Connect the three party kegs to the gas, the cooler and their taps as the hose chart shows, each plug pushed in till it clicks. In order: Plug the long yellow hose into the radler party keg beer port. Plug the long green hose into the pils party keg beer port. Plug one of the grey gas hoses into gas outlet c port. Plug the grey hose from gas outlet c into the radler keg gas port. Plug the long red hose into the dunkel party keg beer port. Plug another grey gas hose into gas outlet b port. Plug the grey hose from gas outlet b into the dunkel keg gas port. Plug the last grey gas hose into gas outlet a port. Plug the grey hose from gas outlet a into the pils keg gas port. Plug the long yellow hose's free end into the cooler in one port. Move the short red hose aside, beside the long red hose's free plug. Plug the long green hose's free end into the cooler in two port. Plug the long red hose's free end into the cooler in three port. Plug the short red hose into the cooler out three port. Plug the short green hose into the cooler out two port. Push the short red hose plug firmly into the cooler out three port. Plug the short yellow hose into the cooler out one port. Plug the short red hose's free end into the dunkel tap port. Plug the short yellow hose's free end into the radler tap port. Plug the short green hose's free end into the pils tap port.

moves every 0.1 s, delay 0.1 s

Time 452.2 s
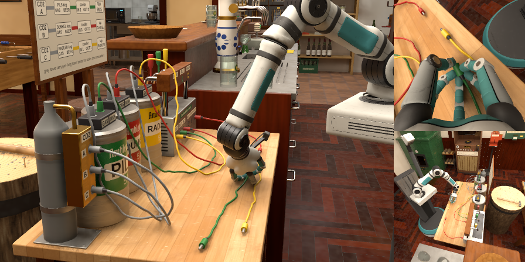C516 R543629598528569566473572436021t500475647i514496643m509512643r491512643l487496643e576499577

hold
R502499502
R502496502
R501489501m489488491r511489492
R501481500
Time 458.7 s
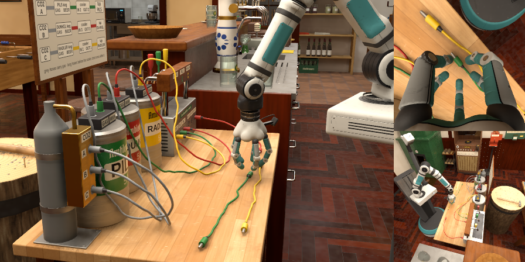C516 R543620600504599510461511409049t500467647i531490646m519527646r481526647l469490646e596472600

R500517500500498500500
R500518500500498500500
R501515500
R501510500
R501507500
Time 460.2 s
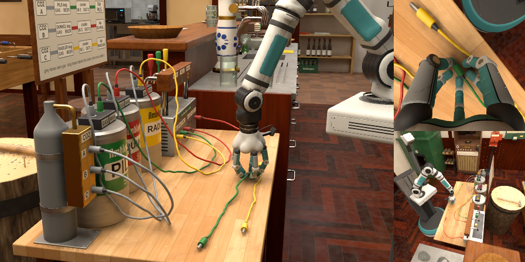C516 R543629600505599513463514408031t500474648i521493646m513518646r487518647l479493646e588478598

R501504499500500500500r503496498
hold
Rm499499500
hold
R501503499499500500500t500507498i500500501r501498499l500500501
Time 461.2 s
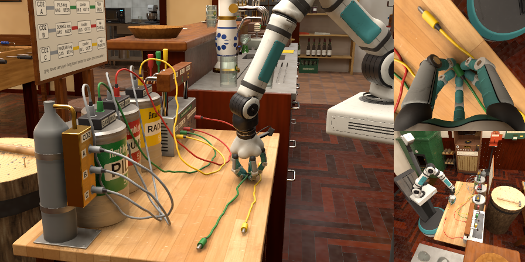C516 R542630599512595530465532412025t500475647i517494645m511515644r489515645l483494645e585482592

R500500498516500494500t500503499i501500501r500502501
R500500498517500493500l499500501
R501500497517500493500m501502501
R501501497517500494500
R501502498516500494500
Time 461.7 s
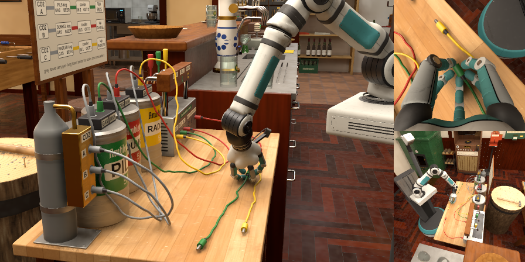C516 R542629598522579556471561426025t500475647i519494646m512515645r489515645l482494646e579492581

R501502500511500496500
Rm500503501
hold
hold
R502502502t500502499m500502501
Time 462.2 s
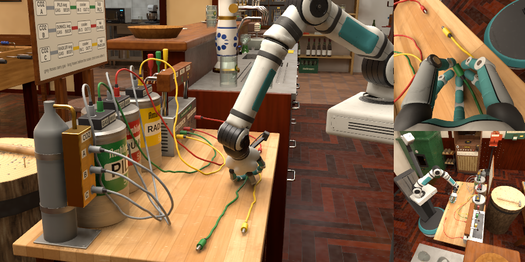C516 R542628597526569567474572436025t500475647i519494646m512514645r489515645l482494646e576499576

Rt500501500m500501500r500501500
Rt500499500
Ri501500500m501501500r499501500l499500500
hold
Rt500499500i502499500m501503501r498503501l498499500
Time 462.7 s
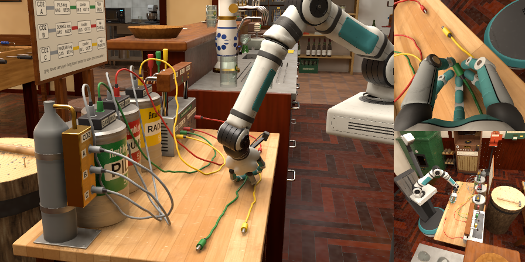C516 R542628597526569567474572436025t500474647i519494646m512513644r489514644l482494646e576499576

Ri502499500m502504501r498504501l498499500
Rm502505501
Rr497505502
Rm503506502r497506502
Rt500504499i500500501m503507504r497506504l500500501
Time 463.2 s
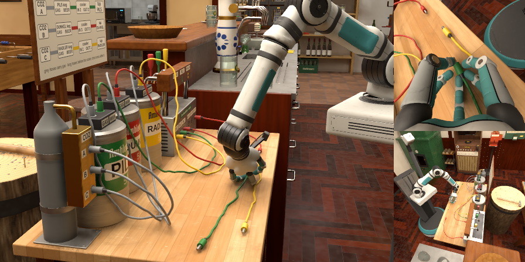C516 R542628598526569568474573436026t500473647i521493646m512514643r489514644l479493646e576499576

Rt500507499i497501501m501503504r499502503l503501501
Rm500502503
Rt500501500i499501500m501504502r498502502l501500500
Rt500501499i497501498m499502500r501500500l503501498
Rt500501499m499502500
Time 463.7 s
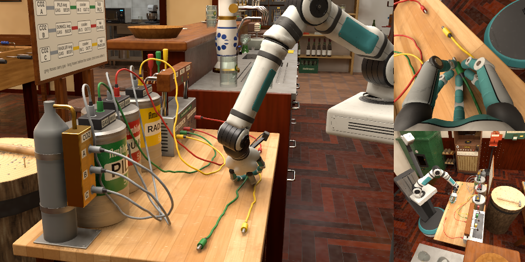C516 R542628597526569567474572436022t500479647i519494647m512514645r489514646l481494647e576499576

Ri498501499l502501499
Rt500501500
hold
hold
hold
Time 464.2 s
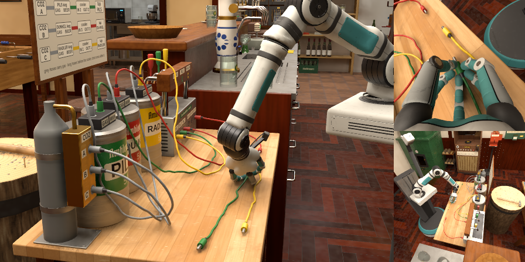C516 R542628598526569567474572436020t500480646i517495645m512513645r489513645l484495645e576499576

hold
Rt500501500i499500500m499502501l501500500
Rt500505498i493502497m496497498r504496497l506502497
Rt500510495i487504493m492491494r508490493l513504493
Rt500513493i483505489m489487490r511486489l517506489
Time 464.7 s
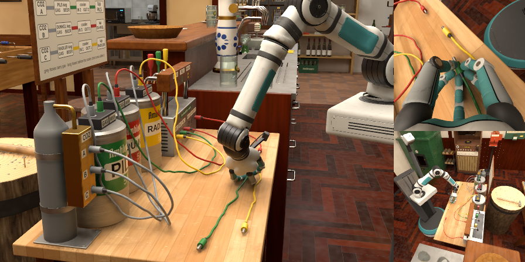C516 R542629598527569568474573436018t500482646i515495645m511513644r490513645l485495645e576499576

Ri485505490
Rt500507496
Rt500506497m490490492
hold
hold
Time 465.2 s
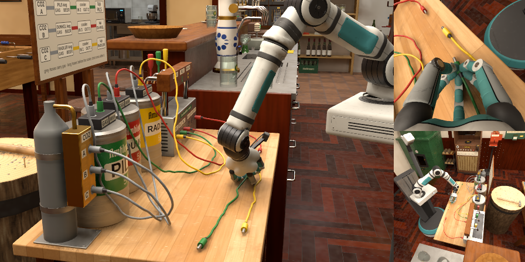C516 R542629598527568568474573437011t500487643i512496643m510510643r491510643l488496643e576500576

R501497501i486506491
R501493501r511489492
R501486500
R502480500i486506490r511489491
R501476500l514506491
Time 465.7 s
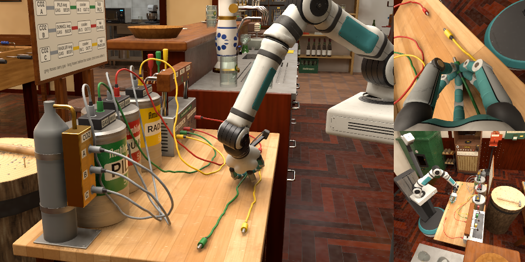C516 R542626598527568568474573437011t500487643i512496644m510510643r491510644l488496643e577498577

R501475501
R501481500
hold
Rm489490491
hold
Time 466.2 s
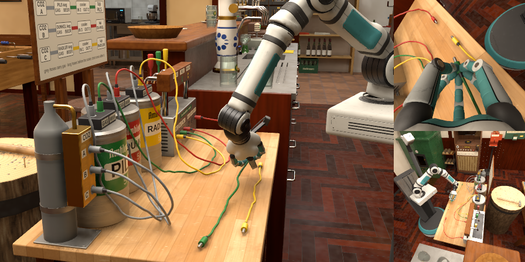C516 R542616598527568568474573437011t500487643i512496644m510510643r491510644l489496643e581491578

R501499501t500508496i485505491m490489492r511488491l515505491
hold
R499499507499497499500
R494498518496492499500t500508495i484505490m489488491r511487490
R491498529494487499500
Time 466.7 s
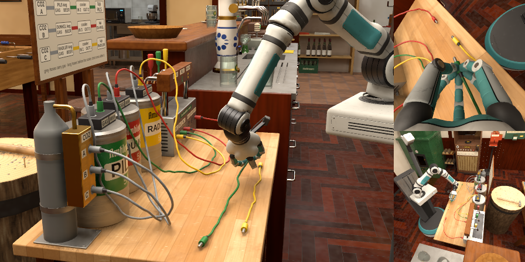C516 R542617599526569568476573436010t500488643i512496644m510510644r491510644l489496644e581491579

R489498536493484499500t500509495l516505490
R488499539493483498500
R488498541493483498500
R489497543493483499500
R490496545493482499500
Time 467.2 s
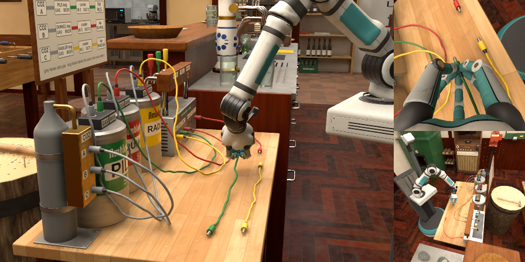C516 R535617618510576564498564423010t500488643i512496644m510510644r491510644l489496644e584484591

R491494547494482499500
R493490549495483499500
R495487551495484499500
R496486552495485500500
R495486553496486500500
